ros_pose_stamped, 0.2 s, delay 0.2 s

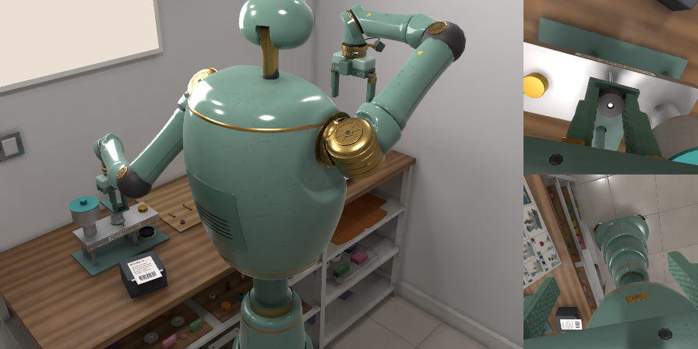R 347 26 582, 0 0 -100, 0 -100 0, 110. L -134 580 197, 0 -1 -100, -100 -4 0, 25. Base. Camera -766 -837 1113, 58 65 -48, 74 -68 -3
right_pose: {position: {x: 0.3473, y: 0.0255, z: 0.5817}, orientation: {x: -1.000, y: 0.000, z: 0.001, w: 0.000}}
right_gripper: {position: 0.1100}
left_pose: {position: {x: -0.1340, y: 0.5801, z: 0.1970}, orientation: {x: 0.720, y: -0.694, z: 0.003, w: 0.001}}
left_gripper: {position: 0.0248}
base: {forward: 0.0000, left: 0.0000, turn_left: 0.000}

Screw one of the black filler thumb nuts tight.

right_pose: {position: {x: 0.3470, y: 0.0261, z: 0.5818}, orientation: {x: -1.000, y: 0.000, z: 0.001, w: 0.000}}
left_pose: {position: {x: -0.1351, y: 0.5807, z: 0.1967}, orientation: {x: 0.720, y: -0.694, z: -0.001, w: -0.001}}
left_gripper: {position: 0.0398}
